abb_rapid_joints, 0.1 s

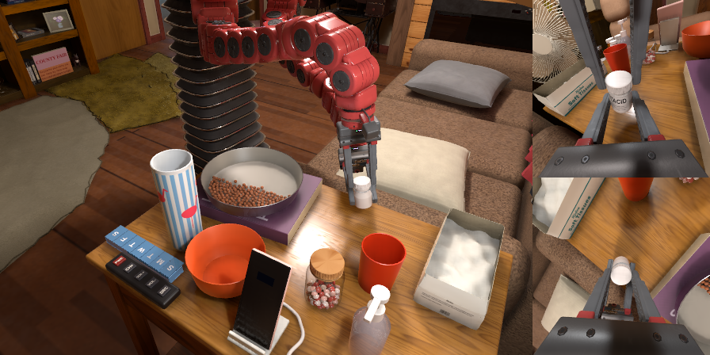R joints 41 33 -16 3 9 -33 -138, 743 -330 104, 21 4 -98, -72 -67 -18, 37. L joints -68 26 24 -2 89 -9 80, 753 -328 57, 63 -71 -32, -77 -60 -19, 37. Torso joints 435. Camera 1016 -935 581, -54 59 -59, 74 67 -1
T_ROB_R: MoveAbsJ [40.9,33.4,-16.1,2.8,9.3,-32.7,-138.4], vmax, fine, tool0;
T_ROB_R: g_MoveTo 36.8;
T_ROB_L: MoveAbsJ [-68.3,25.9,23.6,-1.8,89.1,-9.3,79.9], vmax, fine, tool0;
T_ROB_L: g_MoveTo 37.2;
Set_torso [434.9];

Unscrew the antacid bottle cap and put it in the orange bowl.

T_ROB_R: MoveAbsJ [41.6,33.4,-16.5,3.0,9.5,-32.9,-157.8], vmax, fine, tool0;
T_ROB_R: g_MoveTo 26.0;
T_ROB_L: MoveAbsJ [-68.2,26.0,23.6,-1.8,88.9,-9.3,79.8], vmax, fine, tool0;
T_ROB_L: g_MoveTo 26.0;
